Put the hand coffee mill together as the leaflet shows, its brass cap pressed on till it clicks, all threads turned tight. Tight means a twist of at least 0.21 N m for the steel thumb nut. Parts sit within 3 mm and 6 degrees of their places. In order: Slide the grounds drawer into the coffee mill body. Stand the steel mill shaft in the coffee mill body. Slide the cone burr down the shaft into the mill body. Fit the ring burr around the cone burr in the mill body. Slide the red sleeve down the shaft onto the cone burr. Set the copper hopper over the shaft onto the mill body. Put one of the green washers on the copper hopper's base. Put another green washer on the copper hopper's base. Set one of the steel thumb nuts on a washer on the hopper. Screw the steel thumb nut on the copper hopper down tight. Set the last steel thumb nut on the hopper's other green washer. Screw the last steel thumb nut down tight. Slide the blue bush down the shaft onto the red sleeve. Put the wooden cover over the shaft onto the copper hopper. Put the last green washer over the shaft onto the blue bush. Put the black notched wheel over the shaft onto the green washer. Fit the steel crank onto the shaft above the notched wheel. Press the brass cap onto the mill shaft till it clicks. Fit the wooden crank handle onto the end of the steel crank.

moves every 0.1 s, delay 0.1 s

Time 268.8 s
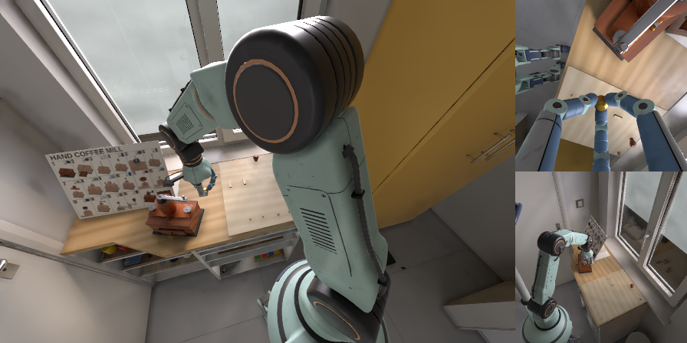C550 R443624341501600500481500598011t500486646i512507646m488507646e501519296

R453480493499493501500
R451482493500493500500
R450486492500493500500
R452492493500493501500
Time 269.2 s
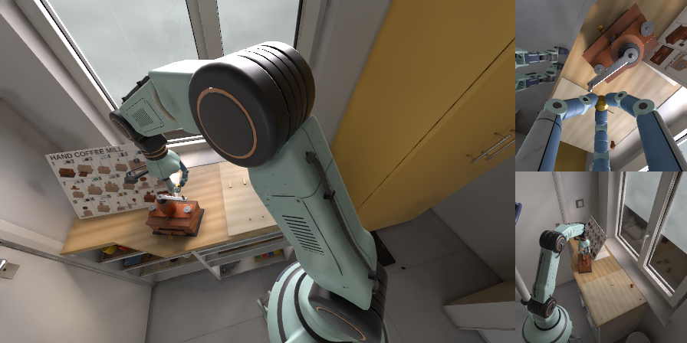C550 R422616338501600500470501595011t500486646i512507646m488507646e490526296

R465503495500495501500
R480511497500497501500
R492509499
R498503500
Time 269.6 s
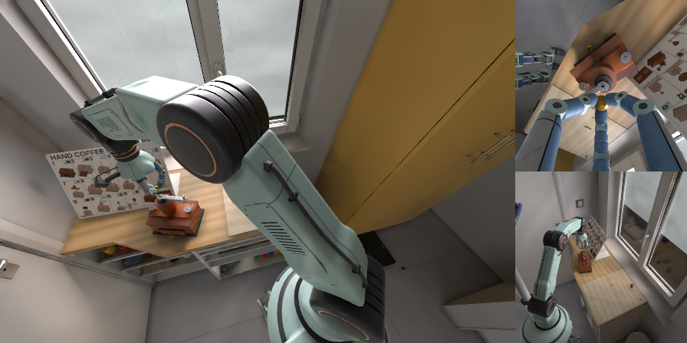C550 R409617335501600500464501593011t500486646i512507646m488507646e483532297

R500500500
hold
R500501500
R500505499501500500500
R499509499502500499500
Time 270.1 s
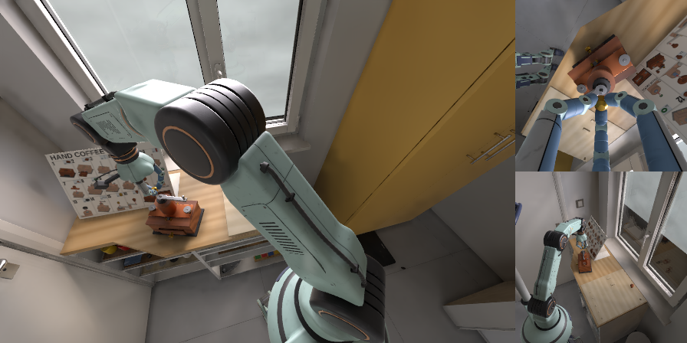C550 R408618335500600500464500593011t500486646i512507646m488507646e483532297

R499510498502500499500i482487488m518489489
R499510498502500500500
R500508500
R502506502
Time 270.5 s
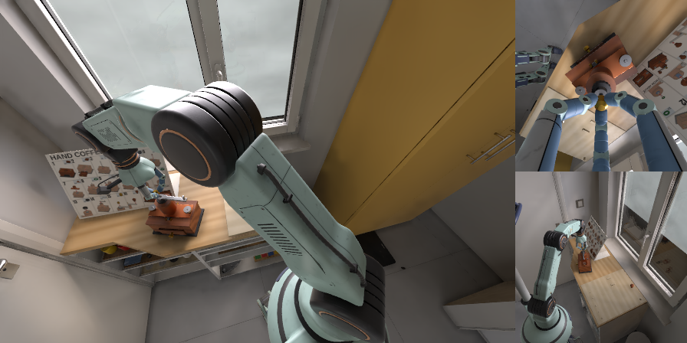C550 R408622335501600503464498593012t500486646i512506646m488507646e482533297

R502504503
R501503502
R501502501
R501502500
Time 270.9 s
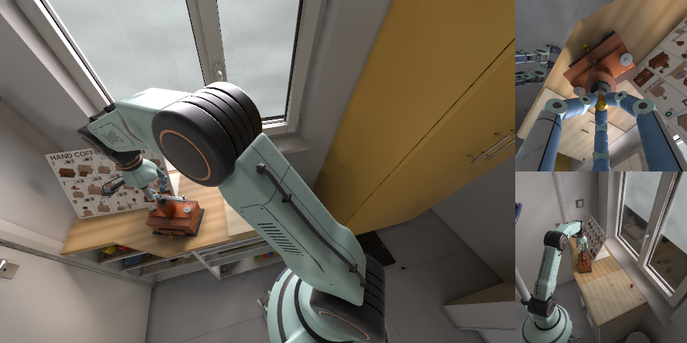C550 R408624336501600503464498593012t500486646i512506646m488507646e482533297

R500504500
R500507499
R500505499
hold
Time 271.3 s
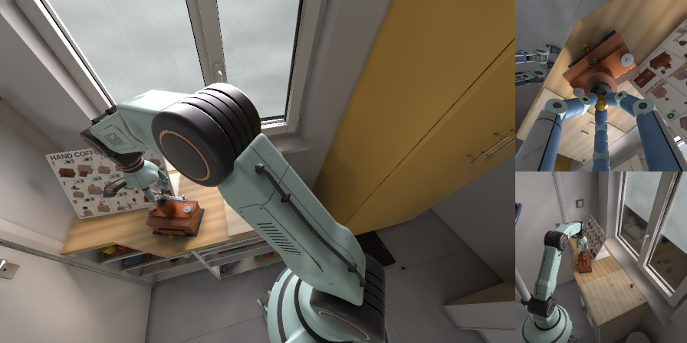C550 R409626336501600503464498593011t500486646i512506646m488507646e481533298

hold
R499503500t500519489i478487485m520487486
R499505500t500524485i472483478m527483479
R500506500t500525484i471482476m528483478
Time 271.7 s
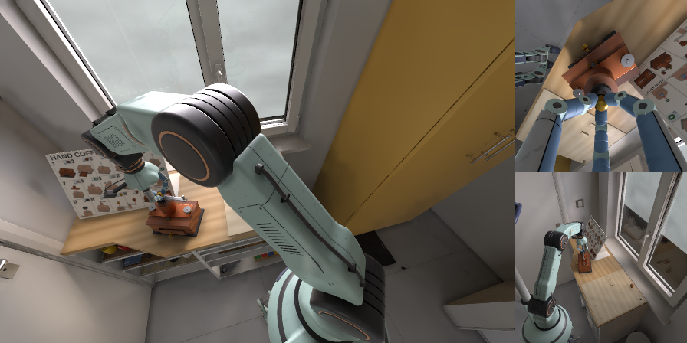C550 R408626336500600503464497593011t500487646i512507646m489507646e481534298

R500508501
R500510501500500499500m527482478
R500510500i472482477
R500510500t500523486i471483477m528482477
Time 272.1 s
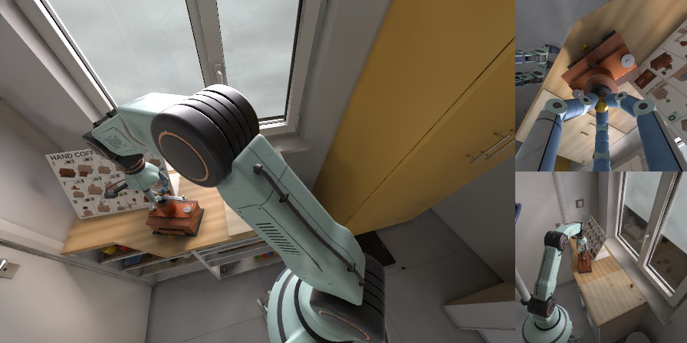C549 R408627336501600503464497593010t500487645i511507645m489508645e480534298

hold
hold
hold
R500506501
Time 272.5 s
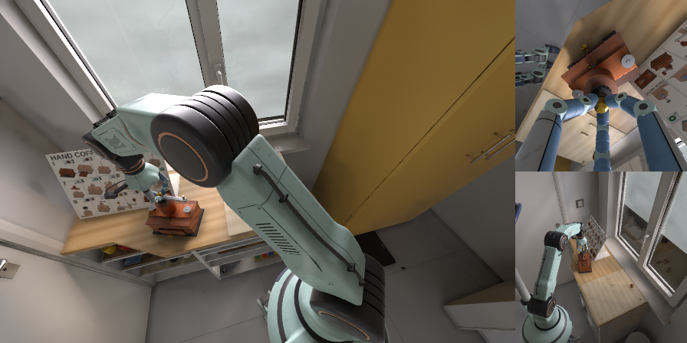C549 R408627336501600503464497593010t500487645i510508645m490509645e480534298

R500502501
R500499500
R500497500
R500497500
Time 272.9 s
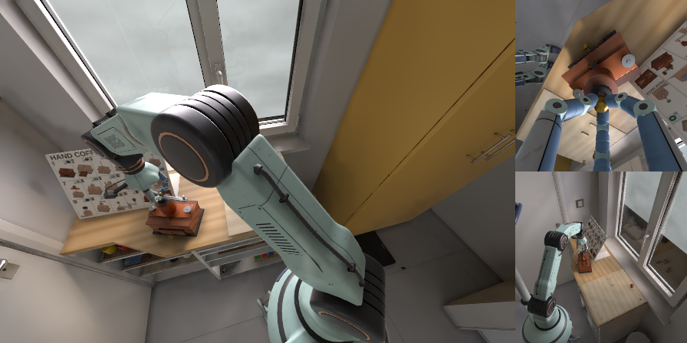C550 R408627336501600503464498593010t500487645i510508645m490509645e481534298

hold
hold
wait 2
R500503500
R500505500
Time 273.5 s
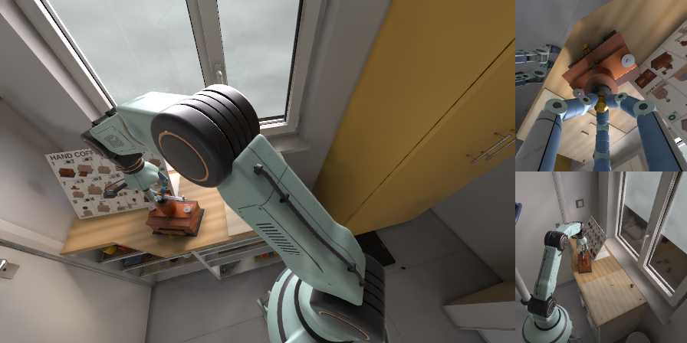C550 R408626336501600503464498593010t500487645i510508645m490509645e481534298

R500504500
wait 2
Rt500512493i485490490m515490490
Rt500499500i499500500m501500500
Rt500498500i502501500m498501500
Rt500497500i503502500m497502500
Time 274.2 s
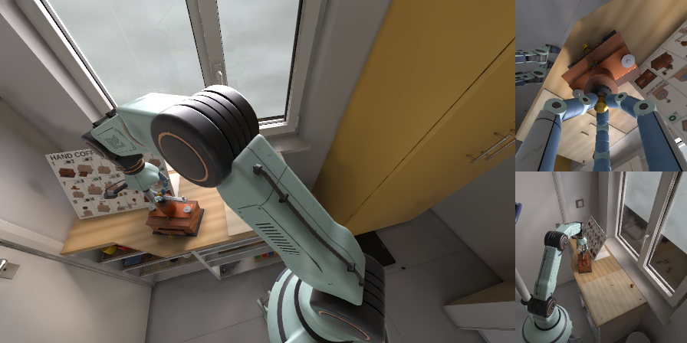C550 R408627336501600503464497593013t500485646i511508645m489509646e480534298

Rt500495500i505502500m495502500
Rt500494501i507502501m493502501
Rm495501501
Ri503501501
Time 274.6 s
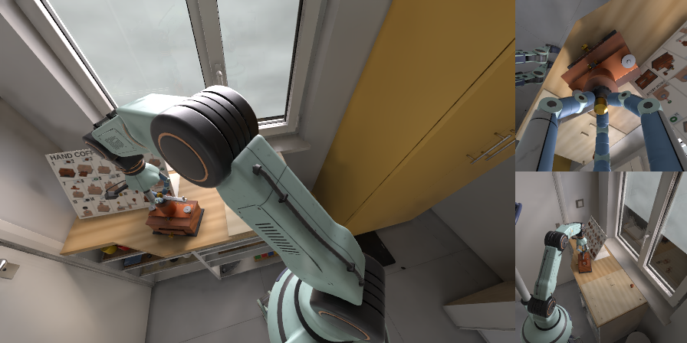C550 R408628336501600503464498593025t500479646i517511646m483511646e480534298

hold
hold
R500488501t500491500i508504500m491504500
R503477504
R512477513
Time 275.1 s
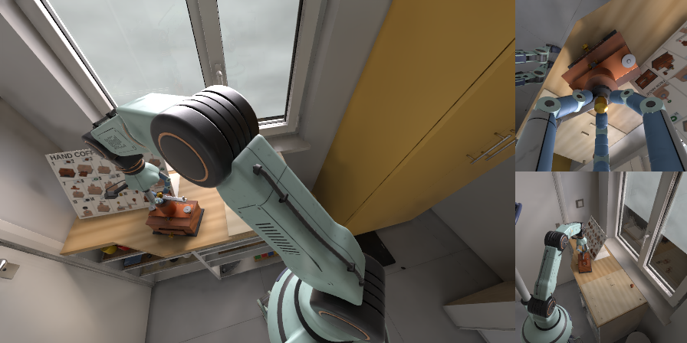C550 R408624336501600503464497593036t500473647i522513646m478513646e482533297

R521485523500499500500
R530494533
R535503538499499500500
R536509540
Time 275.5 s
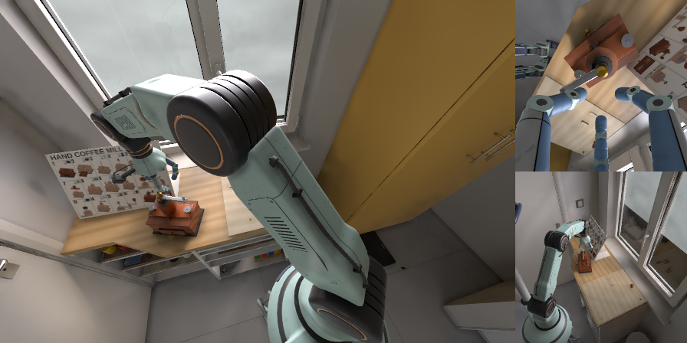C550 R419619347501600503463498593046t500469647i527515646m473516646e489530302

R536512540500499500500
R536515539500499500500
R535517538500499500500
R534517537
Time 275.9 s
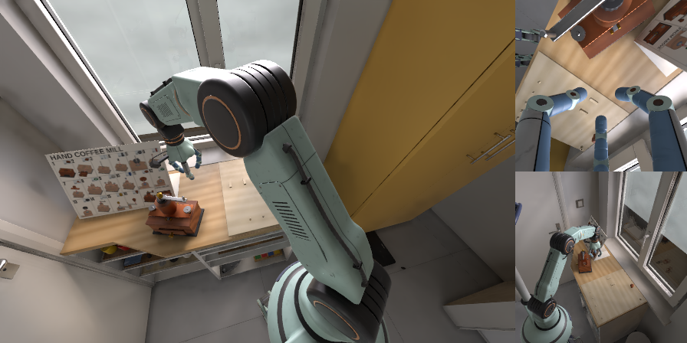C550 R435625365500600502462499592046t500469647i527515646m473516646e494531310

R534518538500499500500
R535519538
R534519537500499500500
R533520536
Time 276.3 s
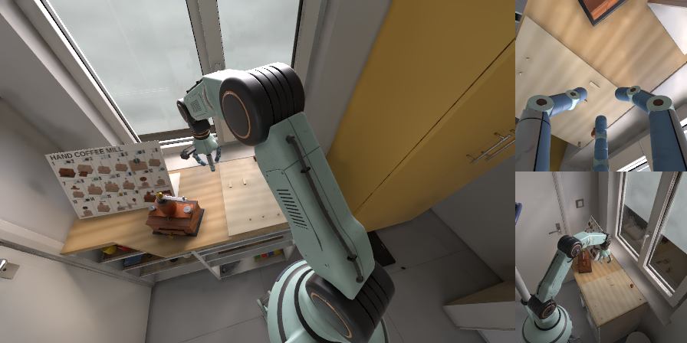C550 R450633381500600501460499592046t500469647i527515646m473516646e499535320

R533521537
R534522537500499500500
R534522537
R534522537500499500500
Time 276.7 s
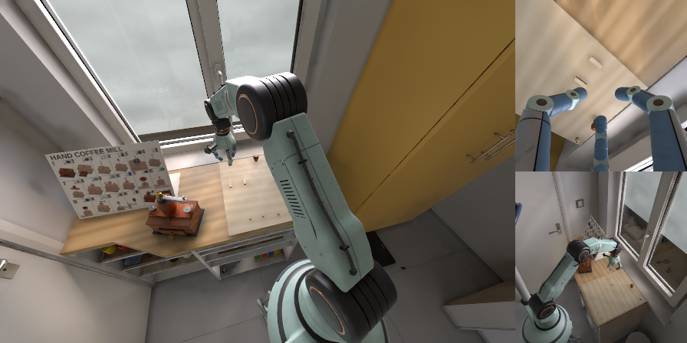C550 R465642397500600500459500591046t500469647i527515646m473516646e504543330

R533522537
R533522537501499500500
R534523537501499500500
R534524537500499500500
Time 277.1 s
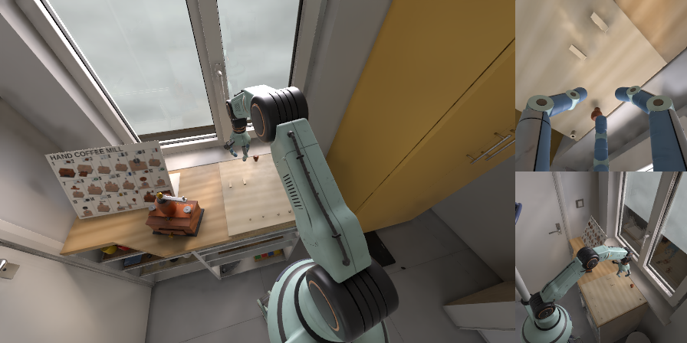C550 R480652414500600500458500591046t500469647i527515646m473516646e510556341

R532523535
R525518528
R519514521501499500500
R510507511
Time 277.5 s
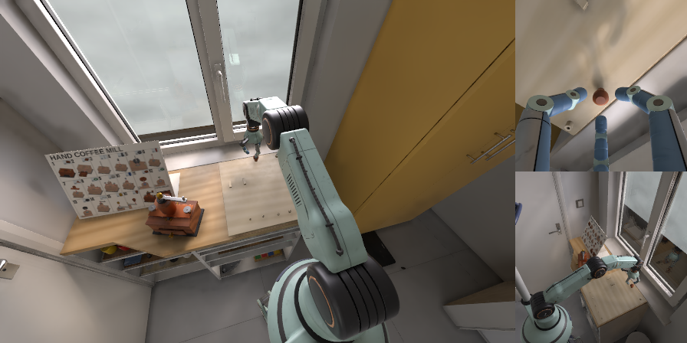C550 R492661428500600499457501590046t500469647i527515646m473516646e515571350

hold
R500500500
hold
R500502500
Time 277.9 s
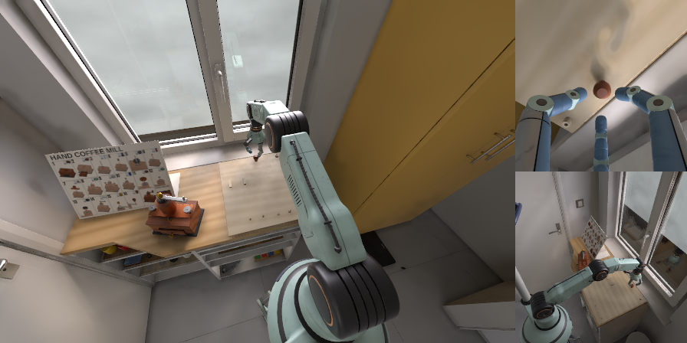C550 R494662429500600500456500590046t500469647i527515646m473516646e516571350

R499512500
R498523499
R498523500
R499517500
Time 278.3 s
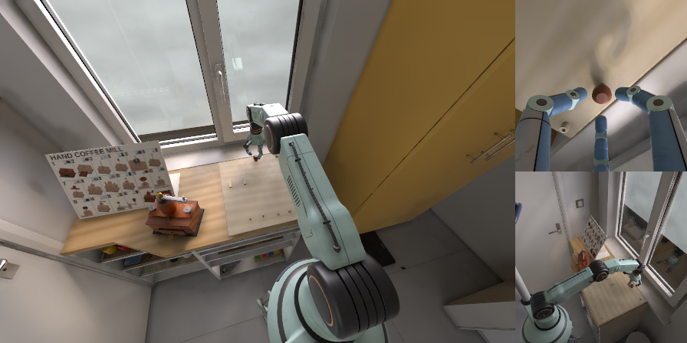C550 R493669429500600500456500590046t500469647i527515646m473516646e515576351

R500508500
hold
R500501500
hold
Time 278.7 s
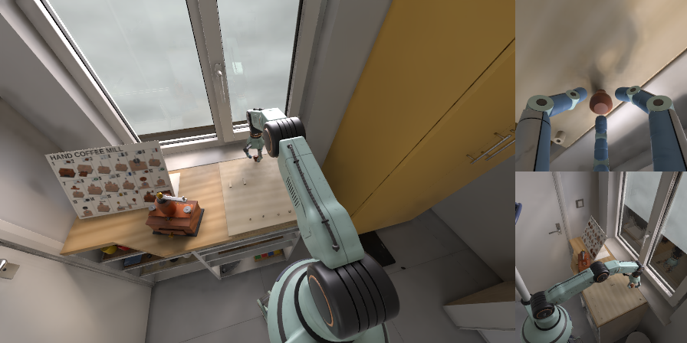C550 R493672429500600500456500590046t500469647i527515646m473516646e515577351

R500500500
hold
Rt500505500i496498500m504498500
hold
Rt500505500i496498500m504498500
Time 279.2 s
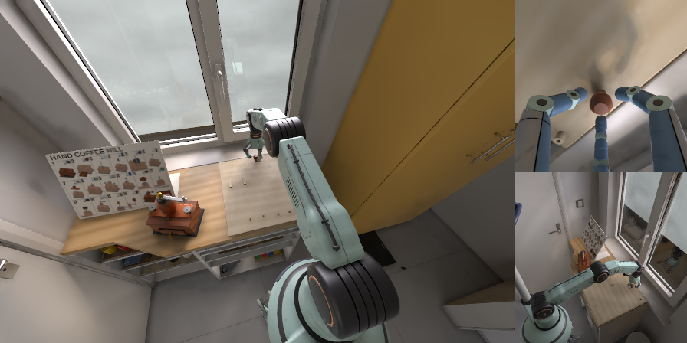C550 R493672429500600500456500590042t500472647i525514646m475515647e515577351

Rt500505500i496498500m504498500
Rt500505500i496498500m504498500
Rt500505500i496498500m504497500
Rt500505500i496498500m504497500
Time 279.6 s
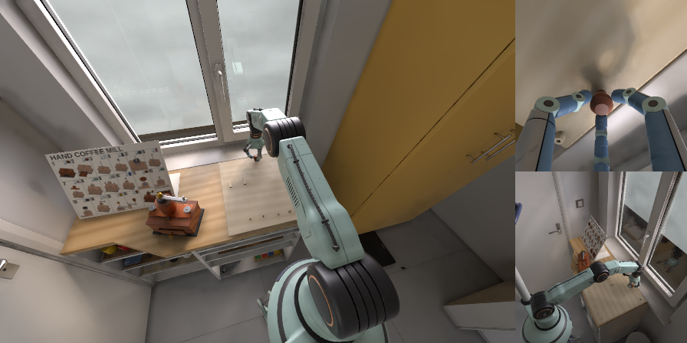C550 R493672429500600500456500590031t500478647i521512647m479512647e515577351

Rt500501499i499499499m501499499
Rt500506497i493496496m507496496
Rt500511495i487492493m513492493
Rt500513494i484491492m516491492
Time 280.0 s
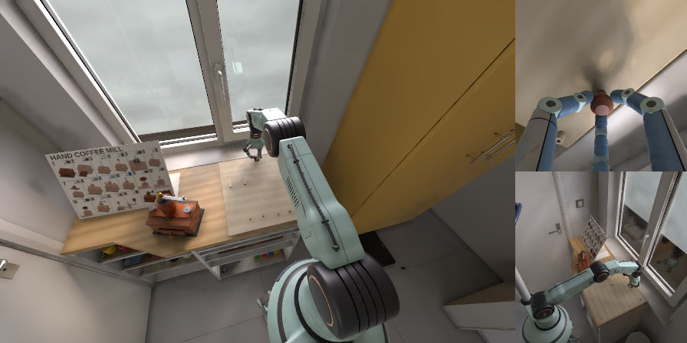C550 R493672429500600500456500590028t500479646i519511646m480511646e515577351

hold
hold
hold
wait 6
R497491496
